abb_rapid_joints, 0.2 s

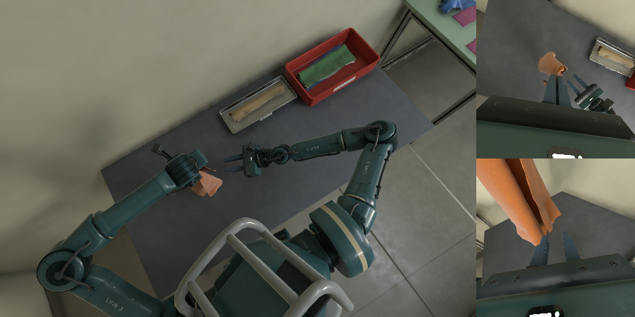R joints 76 61 -108 120 -49 -1 -62, 434 -79 145, 42 83 -37, 89 -45 0, 28. L joints 123 21 -99 107 -79 82 95, 427 28 338, 34 -1 -94, 17 -98 7, 2. Torso joints 464. Base. Camera 124 -43 1133, 30 -8 -95, -50 -86 -9
T_ROB_R: MoveAbsJ [76.2,60.9,-108.2,119.6,-49.3,-0.9,-62.4], vmax, fine, tool0;
T_ROB_R: g_MoveTo 27.8;
T_ROB_L: MoveAbsJ [123.5,21.3,-99.0,107.4,-79.0,82.1,94.6], vmax, fine, tool0;
T_ROB_L: g_MoveTo 2.2;
Set_torso [464.3];
Set_base [0.0,0.0,0.0];

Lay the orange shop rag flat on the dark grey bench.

T_ROB_R: MoveAbsJ [77.7,57.9,-111.1,118.9,-48.6,-3.8,-62.3], vmax, fine, tool0;
T_ROB_R: g_MoveTo 26.3;
T_ROB_L: MoveAbsJ [123.5,21.3,-99.0,107.4,-79.0,82.1,94.7], vmax, fine, tool0;
T_ROB_L: g_MoveTo 0.7;
Set_base [0.0,-0.1,0.0];
